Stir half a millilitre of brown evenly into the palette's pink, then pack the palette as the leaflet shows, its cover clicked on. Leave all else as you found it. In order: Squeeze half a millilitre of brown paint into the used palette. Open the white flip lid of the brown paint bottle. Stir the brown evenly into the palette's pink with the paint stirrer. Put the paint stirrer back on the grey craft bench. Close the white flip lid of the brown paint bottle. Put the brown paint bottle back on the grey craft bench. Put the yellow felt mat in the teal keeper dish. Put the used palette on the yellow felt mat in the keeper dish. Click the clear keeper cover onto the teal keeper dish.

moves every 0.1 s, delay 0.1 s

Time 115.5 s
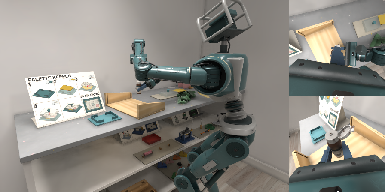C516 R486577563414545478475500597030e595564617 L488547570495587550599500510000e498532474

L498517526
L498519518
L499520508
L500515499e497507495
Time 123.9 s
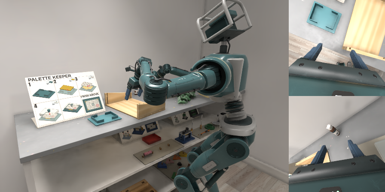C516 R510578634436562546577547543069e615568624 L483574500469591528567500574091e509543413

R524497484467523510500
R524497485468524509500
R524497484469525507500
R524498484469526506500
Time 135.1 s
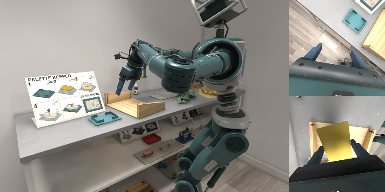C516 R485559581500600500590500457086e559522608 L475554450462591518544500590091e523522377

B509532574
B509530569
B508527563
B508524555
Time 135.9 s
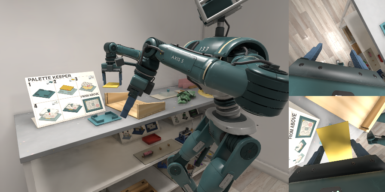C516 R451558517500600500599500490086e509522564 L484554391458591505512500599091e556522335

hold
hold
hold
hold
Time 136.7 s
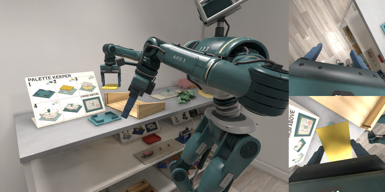C516 R449561516500600500599500488086e508523562 L485554390458591505511500599091e557522334

R487535494500517500500
R485542493500523501500
R485545493501529501500
R486545493501531501500
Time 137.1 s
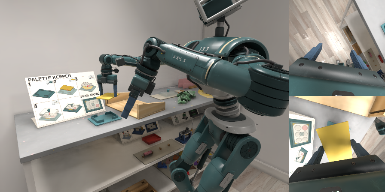C516 R444577514500600500592500460086e506529557 L485554390458591504511500599091e557522334

R487544493500529501500
R488542494500526501500
R491534496500519500500e497511484
R494525497500513500500e498507488
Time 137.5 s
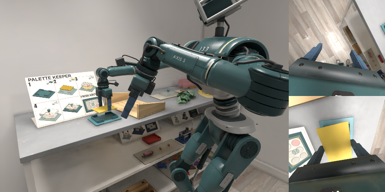C516 R438596511500600500567500426086e504537549 L485554390458591504511500599091e557522334

R496516498500507501500
R499509499
R500503500
R500500500500500500500
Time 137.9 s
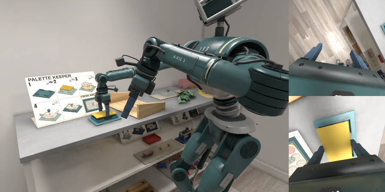C516 R437602510500600500561500420086e503540546 L485554390458591505511500599091e557522334

hold
hold
hold
hold
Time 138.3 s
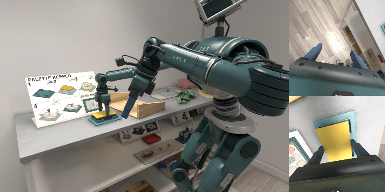C516 R437602510500600500560500420086e503540545 L485554390458591505511500599091e557522334

hold
hold
hold
R501501499
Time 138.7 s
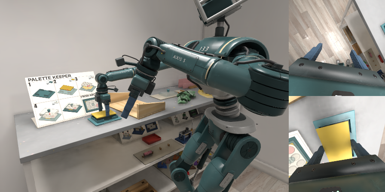C516 R437602510500600500561500420086e503540545 L485554390458591505511500599091e557522334

R501501498
R502502497500499500500
R502502496
R502504497500499500500
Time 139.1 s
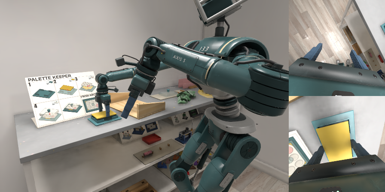C516 R437602509500600500561500421086e503540545 L485554390458591505511500599091e557522334

R501505498
R500506499
R500507500
R500512500
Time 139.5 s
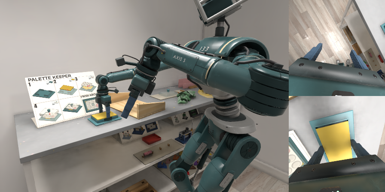C516 R438604508500600499562499421086e503541545 L485554390458591505511500599091e557522334

R500516500
R500516500
R500508499
hold
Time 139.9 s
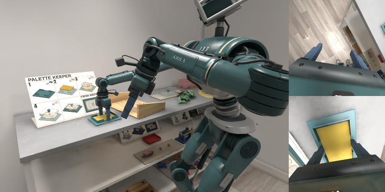C516 R437608509501600500561500421086e503543543 L485554390458591505511500599091e557522334

hold
hold
R500503499500499501514
R500503500500499501513
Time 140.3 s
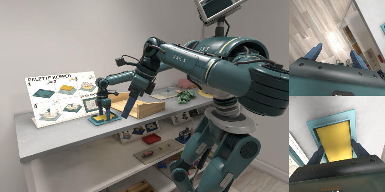C516 R437608508501600500561500421086e503543543 L485554390458591505511500599091e557522334

hold
hold
hold
hold
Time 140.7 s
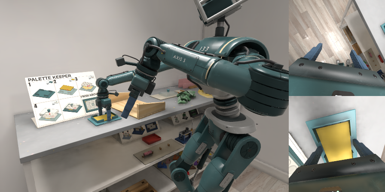C516 R438609508500600500562500422099e503543543 L485554390458591505511500599091e557522334

hold
R501495500
R502487501
R504472502
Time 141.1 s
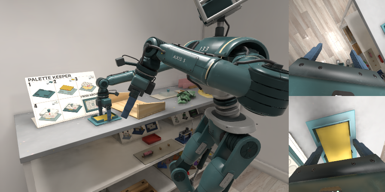C516 R438607508500600500562500422099e504543544 L485554390458591505511500599091e557522334

R508462503
R516457505e505482525
R524456507
R535463510
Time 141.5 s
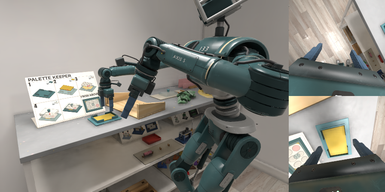C516 R443591510499600500562501422099e505537552 L484554390458591505511500599091e557522334

R543473512
R549483513
R550488514
R543493512500501499500
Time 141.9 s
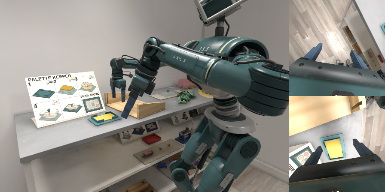C516 R462580515499600500562501422099e513534567 L485554390458591505511500599091e557522334

R534495509
R522497505
R511499503
R504500501
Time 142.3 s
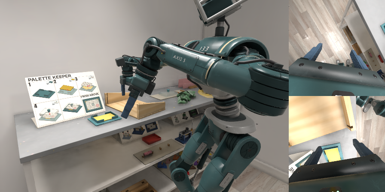C516 R475578519499600500562501421099e522533577 L485554390458591505511500599091e557522334

hold
hold
hold
B499498497
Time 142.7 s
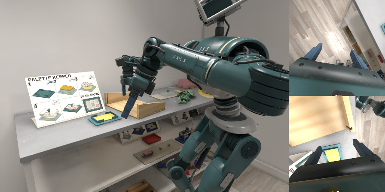C516 R475578519500600500562500421099e522533577 L485554390458591505511500599091e557522334

B496495493
B493491489
B491488485
B489484480
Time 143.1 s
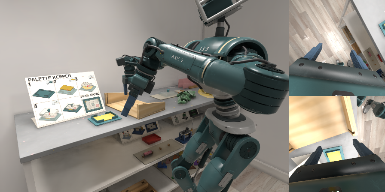C516 R478578524500600500560500420099e525533581 L485554395458591506514500599091e556522337

B486481476
B483479472
B481476468
B479473464
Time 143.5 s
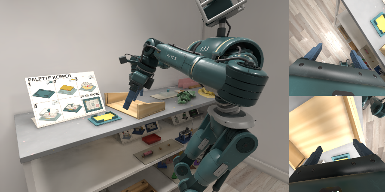C516 R489578542500600500553500415099e539533593 L485554413459591509521500598091e553522348

B477471461
B475469458
B473466456
B473465455
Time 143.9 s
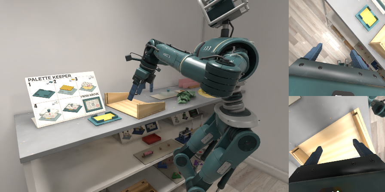C516 R508578567500600500543500410099e563533611 L489554439460591514533500595091e548522366

B471464452
B471464451
B470463450
R500500500 B469462449
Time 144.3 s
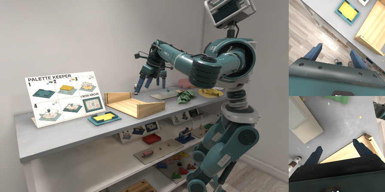C516 R535578594500600500529500404099e595533630 L497554471463591519546500589091e546522390

B469462449
B469462449
B470463450
B471463451
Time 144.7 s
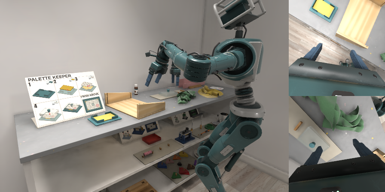C516 R567578619500600500515500401099e632533645 L512554502466591525559500581091e547522415

B472464453
B473466455
B475469458
B477471461
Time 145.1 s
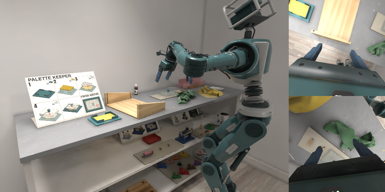C516 R600578637500600500501500400099e669533654 L529554529470591529570500572091e551522438

B478472463
B480475467
B483477470
B485480474
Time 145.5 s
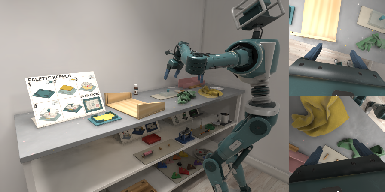C516 R626578647500600500490500401099e698533656 L544554548473591532577500564091e557522455

B488483478
B490487483
B493491487
B495494491
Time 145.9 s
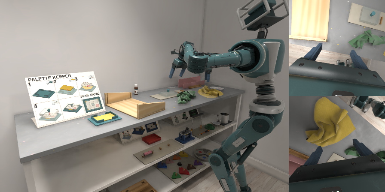C516 R642578652500600500484500401099e715533657 L554554558475591534581500559091e561522466

B498497496
hold
hold
hold
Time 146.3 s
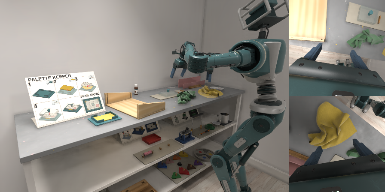C516 R645578652500600500483500402099e719533657 L555554559475591534581500558091e562522468

hold
R504501505500501500500
R509502512500502500505
R518504522500504500500
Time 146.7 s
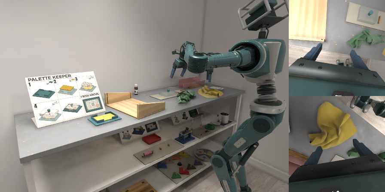C516 R646579654500600500482500402099e720533657 L555554559475591534581500558091e562522468

R525506530500507500503
R530508537500510500500
R534509542500512500500
R536508545500513500500
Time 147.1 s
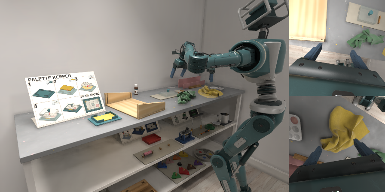C516 R656581668500600500470500405103e729531655 L555554559475591534581500558091e562522468

R536508545500514500503
R536509544501514500500
R536510544501513500500
R536510544501513500500
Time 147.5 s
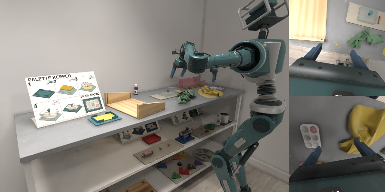C516 R672585687500600500452500412106e738529653 L555554559475591534581500558091e562522468

R534512542500513500503
R531518539500511499500e497500501
R526523533500509499500
R519523524501506500500
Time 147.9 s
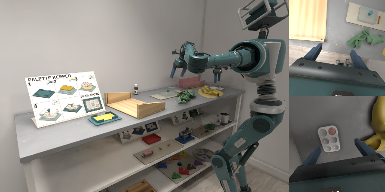C516 R686592705500600499437499422109e740529652 L555554559475591534581500558091e562522468

R512520515501503500500
R506513508
R502506503
R500502500
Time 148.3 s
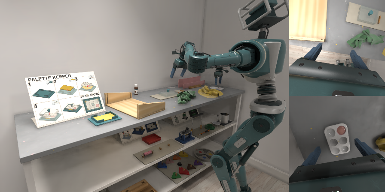C516 R691599711500600500433500425109e737532653 L555554559475591534581500558091e562522468

hold
hold
hold
hold
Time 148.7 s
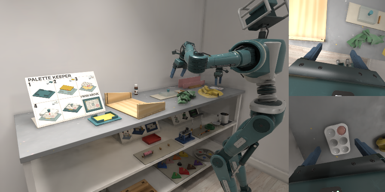C516 R691599711500600500433500425109e737532653 L555554559475591534581500558091e562522468

hold
hold
R499500500
hold
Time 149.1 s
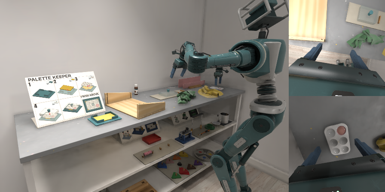C516 R691599711500600500433500425109e737532653 L555554559475591534581500558091e562522468

hold
hold
R498505499
R496510499500500500495
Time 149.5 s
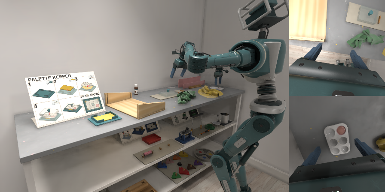C516 R690599711500600500433500425109e737532653 L555554559475591534581500558091e562522468

R496517499
R497521499500501500495
R498520500
R499515500
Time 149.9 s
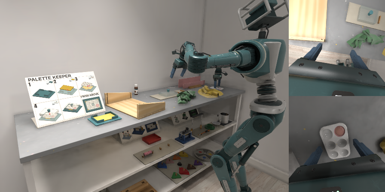C516 R689607710500600500433500426100e735535653 L555554559475591534581500558091e562522468

R500508500
R500504500
R500501500
hold
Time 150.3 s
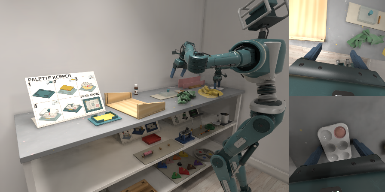C516 R689610711500600500433500426100e733536653 L555554559475591534581500558091e562522468

hold
R500500500500500500493
hold
R500500500500500500493
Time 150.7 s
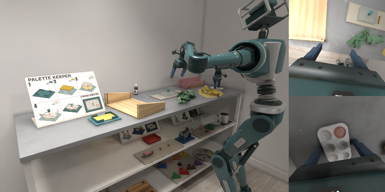C516 R689610711500600500433500426095e733536653 L555554559475591534581500558091e562522468

R500500500500500500493
hold
R500500500500500500493
hold
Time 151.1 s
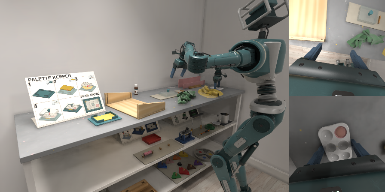C516 R688610711500600500433500426085e733536653 L555554559475591534581500558091e562522468

R500500500500500500493
R500500500500500500504
hold
hold
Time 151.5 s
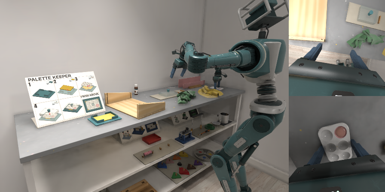C516 R688610711500600500433500426085e733536653 L555554559475591534581500558091e562522468

hold
hold
R499493499
R498485499
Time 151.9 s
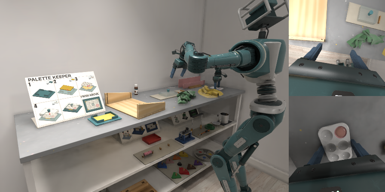C516 R688610710500600500433500426085e733536653 L555554559475591534581500558091e562522468

R497472497
R494462495
R488455490
R482456484
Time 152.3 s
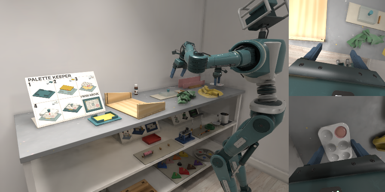C516 R686597709500600500433500426085e736533653 L555554559475591534581500558091e562522468

R475464477
R468473471
R462483466e490497504
R459490463500500500500
